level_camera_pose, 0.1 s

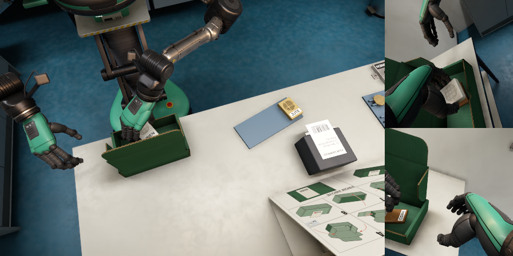R -337 591 200, 42 91 -2, 24 -13 -96, 63, tips 15 8 124, 21 86 125, 4 85 126, -13 86 121, -28 89 109. L -165 611 271, 9 99 -8, 77 -1 64, 49, tips 15 -16 124, 21 -79 125, 4 -80 126, -13 -77 121, -27 -76 109. Base. Camera 1565, -2 92 40, 100 2 0
R416648300542591498524487404063t500500500i500500500m500500500r500500500l500500500 L459653318509599492577499564049t500500500i500500500m500500500r500500500l500500500 B500500500

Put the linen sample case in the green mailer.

Rt500500501l500499500 L458661312508599490580500560034t500487498i500509499m500504499
